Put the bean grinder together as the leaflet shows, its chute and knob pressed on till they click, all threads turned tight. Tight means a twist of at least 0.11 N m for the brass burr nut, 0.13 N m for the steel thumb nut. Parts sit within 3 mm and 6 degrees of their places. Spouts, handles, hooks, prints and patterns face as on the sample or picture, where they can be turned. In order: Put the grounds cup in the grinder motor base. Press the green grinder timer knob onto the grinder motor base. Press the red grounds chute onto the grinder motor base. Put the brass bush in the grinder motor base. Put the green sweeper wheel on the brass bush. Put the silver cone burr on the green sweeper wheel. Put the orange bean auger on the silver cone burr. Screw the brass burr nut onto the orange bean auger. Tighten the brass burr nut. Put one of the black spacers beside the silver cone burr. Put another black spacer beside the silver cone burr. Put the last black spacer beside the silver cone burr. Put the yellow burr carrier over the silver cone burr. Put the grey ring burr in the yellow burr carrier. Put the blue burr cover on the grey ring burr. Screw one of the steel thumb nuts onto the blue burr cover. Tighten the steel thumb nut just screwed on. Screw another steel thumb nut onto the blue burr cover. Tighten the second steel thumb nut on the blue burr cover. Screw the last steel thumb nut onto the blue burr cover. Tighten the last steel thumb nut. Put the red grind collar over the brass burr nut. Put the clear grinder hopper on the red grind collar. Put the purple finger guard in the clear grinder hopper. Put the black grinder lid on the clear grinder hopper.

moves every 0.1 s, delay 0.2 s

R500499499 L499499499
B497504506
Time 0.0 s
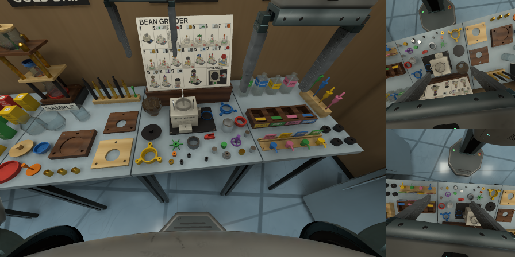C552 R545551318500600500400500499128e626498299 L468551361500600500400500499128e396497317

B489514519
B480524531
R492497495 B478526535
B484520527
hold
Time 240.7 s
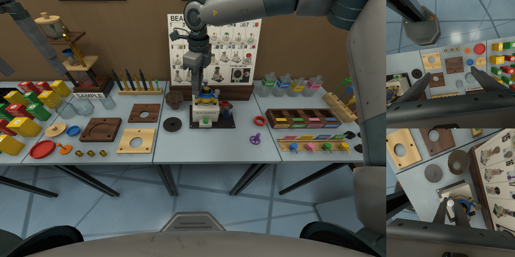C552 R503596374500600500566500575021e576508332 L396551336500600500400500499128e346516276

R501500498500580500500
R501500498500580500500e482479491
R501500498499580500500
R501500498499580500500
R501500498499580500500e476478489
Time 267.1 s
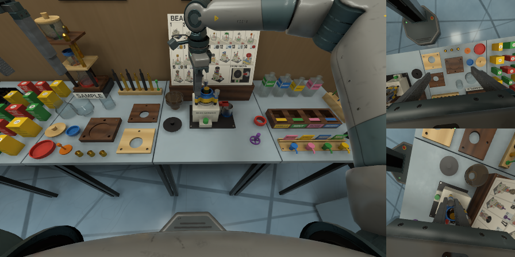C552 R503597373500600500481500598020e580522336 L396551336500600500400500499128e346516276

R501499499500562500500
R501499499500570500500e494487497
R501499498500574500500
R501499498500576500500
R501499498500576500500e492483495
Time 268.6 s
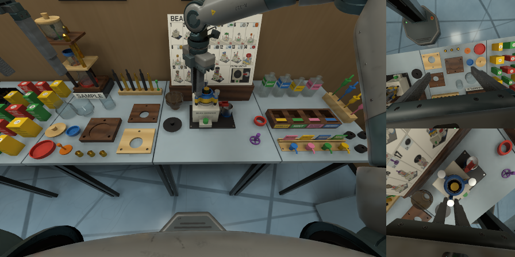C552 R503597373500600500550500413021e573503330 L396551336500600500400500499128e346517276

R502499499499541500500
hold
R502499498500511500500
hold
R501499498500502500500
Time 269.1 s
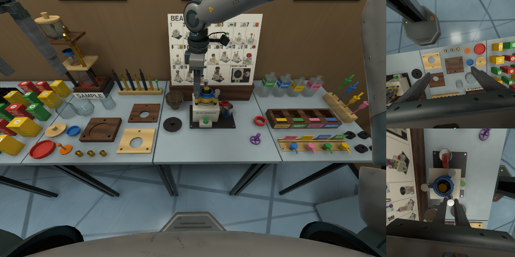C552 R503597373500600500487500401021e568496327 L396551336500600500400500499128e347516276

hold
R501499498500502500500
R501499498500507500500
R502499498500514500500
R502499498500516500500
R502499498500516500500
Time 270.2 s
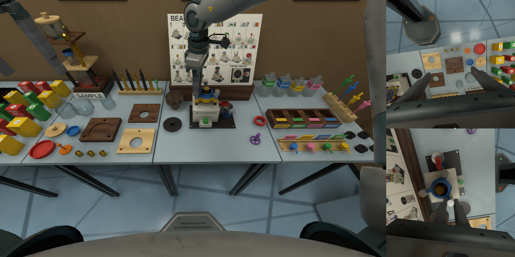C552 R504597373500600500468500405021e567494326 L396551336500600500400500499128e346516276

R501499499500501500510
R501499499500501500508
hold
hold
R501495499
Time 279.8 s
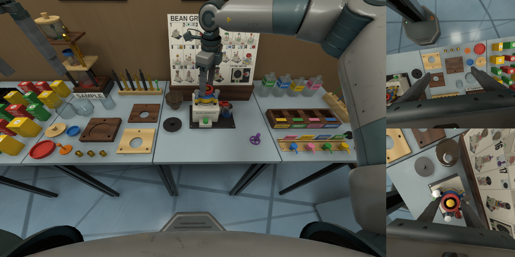C552 R514599380500600500549500587065e587525336 L396551336500600500400500499128e346517276

R500472499
R498455500
R492450502500497500500
R482456504500490500500
R471475508500477500500
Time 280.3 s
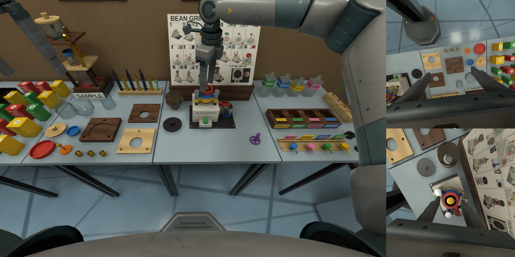C552 R514589380500600500549500587065e586519334 L396551336500600500400500499128e346517276

R460495512500461500500
R451513515500447500500
R446524516500437500500
R444531517501433500540e437528511
R444535517501433500540
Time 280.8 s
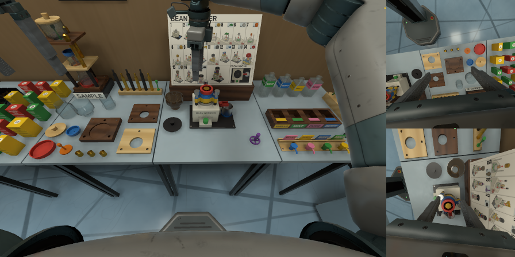C552 R502582384500600500515500599065e573520337 L396551336500600500400500499128e346517276

R449541515501442501528
R457549512501458501500
R470550509501475501500
R483543505
R493529503
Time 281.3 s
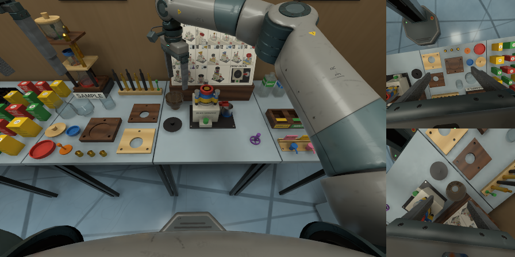C552 R480597391500600499437501577108e550532341 L396551336500600500400500499128e347516276

R498515500501499500500
hold
hold
hold
hold
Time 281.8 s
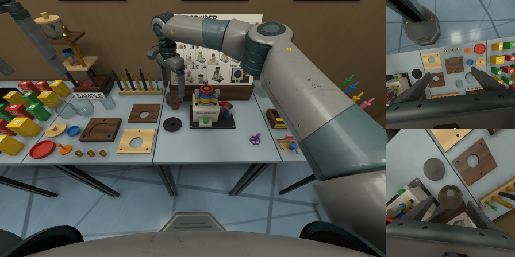C552 R475609392500600500429500570108e544539341 L397551336500600500400500499128e347516276

hold
hold
R502498499
R503498499
hold
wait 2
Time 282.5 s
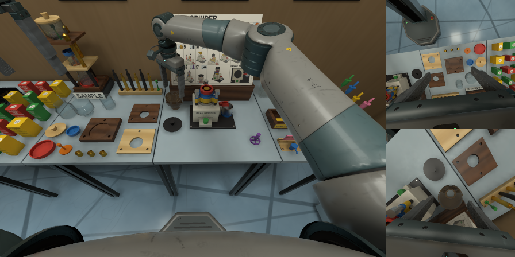C552 R476609392500600500429500570108e545539341 L397551336500600500400500499128e347516276

hold
R501506498
R501514498
R501524498
R501529498
R501528498
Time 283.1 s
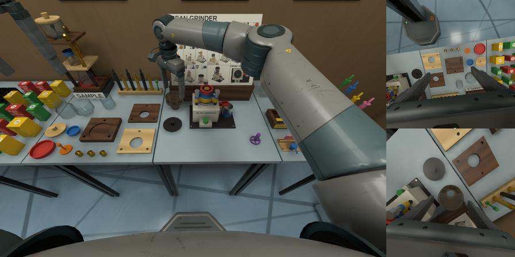C552 R476613392500600500429500570108e545541341 L397551336500600500400500499128e347516276

R501521498
R501512499
hold
hold
hold
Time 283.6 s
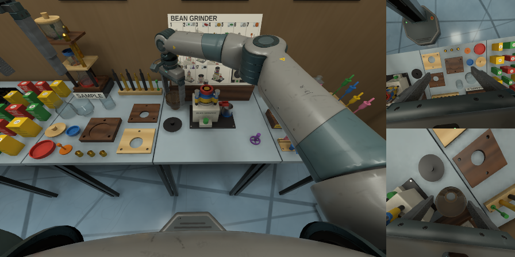C552 R476621392500600500429500570108e545546341 L397551336500600500400500499128e347516276

R501499499500500501481
hold
hold
R502499499500500500500
hold
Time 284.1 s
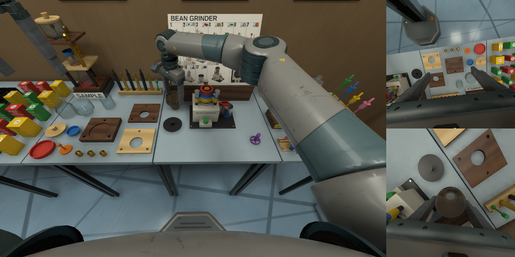C552 R476621392500600500429500570091e545546342 L397551336500600500400500499128e347516276

R501499499500500500497
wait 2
R501499498
R501497498
R501491498
R501480499
R502463499
R502447499
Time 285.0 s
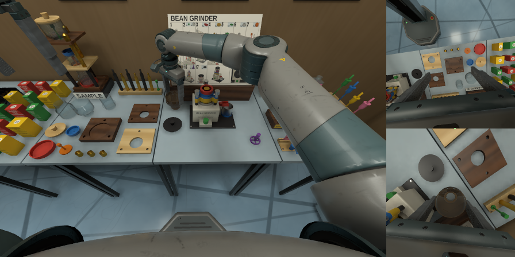C552 R476620392500600500429500570091e545546342 L397551336500600500400500499128e347516276

R505435498
R510430495
R522433492
R534438488
R546447484
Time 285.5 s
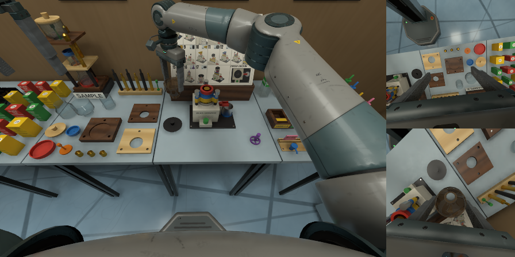C552 R478598392500600500429500570091e546535341 L397551336500600500400500499128e347516276

R555455481
R560462479e558476493
R562466479
R560473479
R555482480
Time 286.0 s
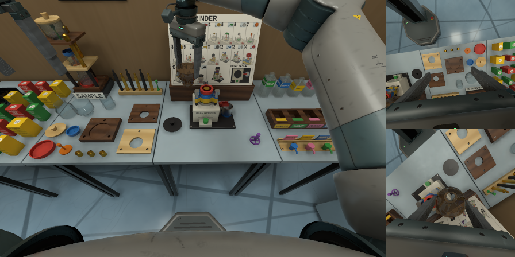C552 R499578385499600501429499570091e570520338 L396551336500600500400500499128e346516276

R541495485
R527505490
R513508495
hold
hold
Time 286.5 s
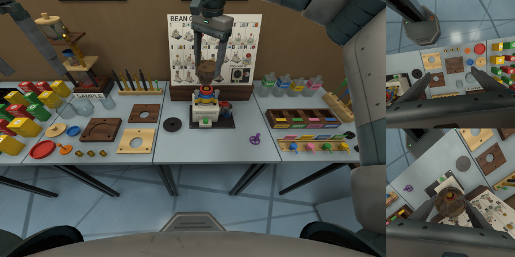C552 R513575380499600500429499570091e585519334 L396551336500600500400500499128e346517276

hold
hold
R502504499
R502509499
R502513499500500499500
R502513499
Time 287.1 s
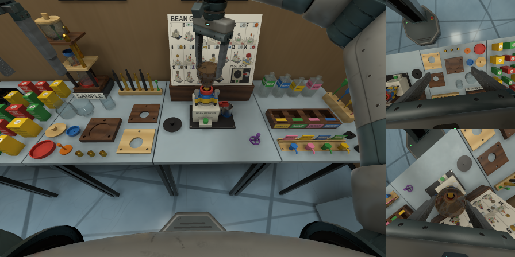C552 R514576380500600500429500570091e586520334 L396551336500600500400500499128e346517276

R501511499
R501510499
R501509498
R502508498
hold
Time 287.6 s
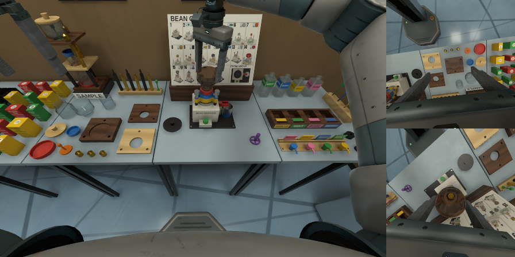C552 R514582380501600500429500570091e587523335 L396551336500600500400500499128e346517276

R501502499
hold
hold
R501500499500500500508
hold
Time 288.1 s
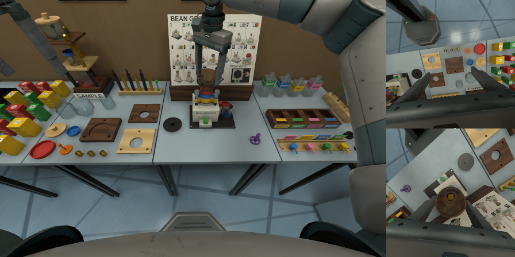C552 R514583380500600500429500570091e587524335 L396551336500600500400500499128e346517276

hold
hold
R501495499
R501487499
R503473498
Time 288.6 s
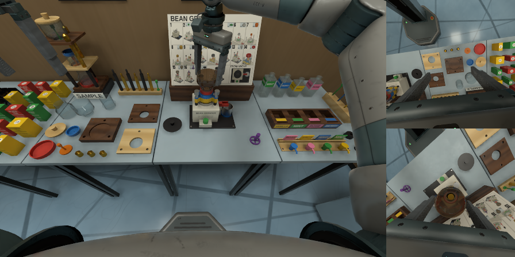C552 R514584380500600500429500570099e587524335 L396551336500600500400500499128e346517276

R505456496
R513452489
R524460481e519479487
R536480472e536489484
R547500466e551501481
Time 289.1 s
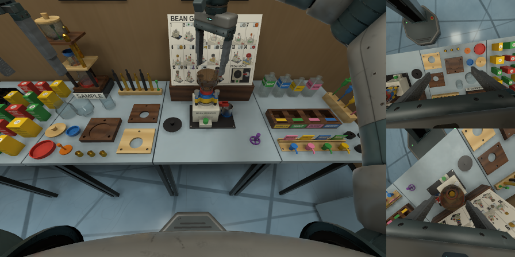C552 R516571378500600500429500570099e587518334 L396551336500600500400500499128e346517276

R553517462e558511479
R555525460e560517477
R555529459499500500460e559519474
R554529458499500500460e558520471
R554530458499500500460e556521468
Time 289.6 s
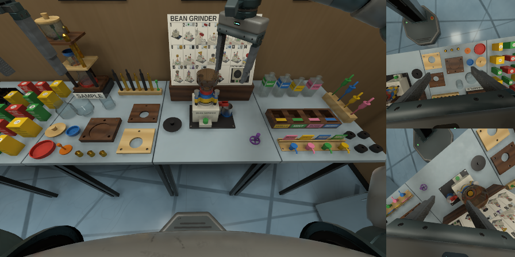C552 R535573365500600501429500570099e606517325 L396551336500600500400500499128e346517276

R554530458499500500463
R554531459
R553533460
R549539463
R541548469
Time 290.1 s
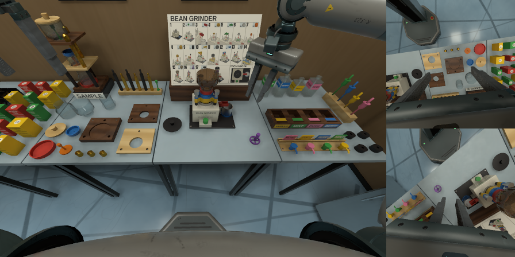C552 R558587347500600500429500570032e634528309 L396551336500600500400500499128e346517276

R530556476e528531474
R519562485e517530485
R510558492e508526494
R504547496
R501531498
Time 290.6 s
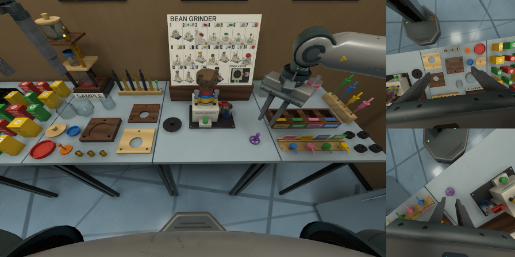C552 R570606339500600500429500570032e644538299 L396551336500600500400500499128e346517276

R500516498
hold
hold
hold
hold
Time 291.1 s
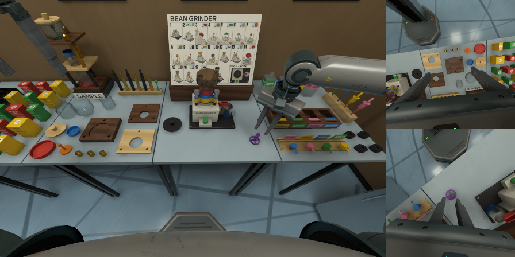C552 R570617338500600500429500570032e645544299 L396551336500600500400500499128e346517276

hold
hold
R500500500
hold
hold
R500499499
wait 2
R499505499
R499511499
R499520499
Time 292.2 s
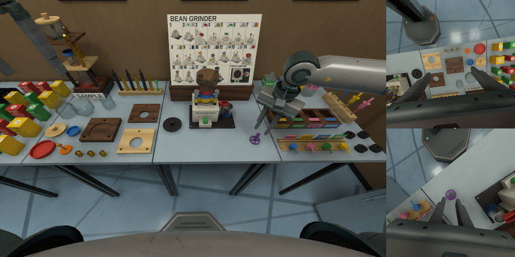C552 R570617338500600500429500570032e645544299 L396551336500600500400500499128e346517276

R500524499
R500522499
R500517499
R500510499
hold
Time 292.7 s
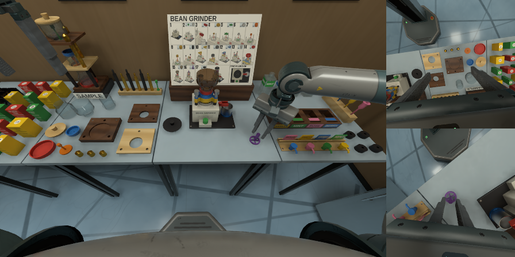C552 R570625338500600500429500570032e645548300 L396551336500600500400500499128e346517276

hold
hold
R500499499501500501481
hold
hold
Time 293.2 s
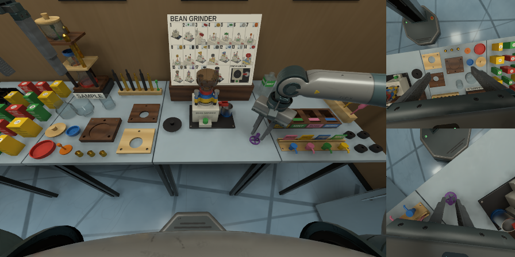C552 R570627338500600500429500570032e645549300 L396551336500600500400500499128e346517276

R500499499500500500500
hold
R500499499500500500497
hold
hold
R501492499
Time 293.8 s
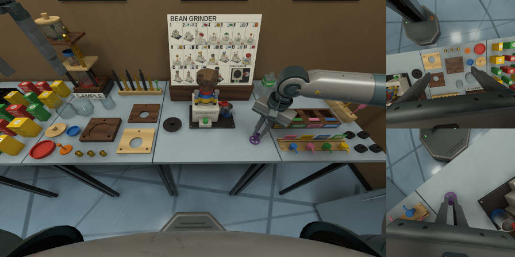C552 R570627338500600500429500570015e645549299 L396551336500600500400500499128e346517276

R501483500
R501466500e498481500
R500451499
R500438499
R499432499
R495431502
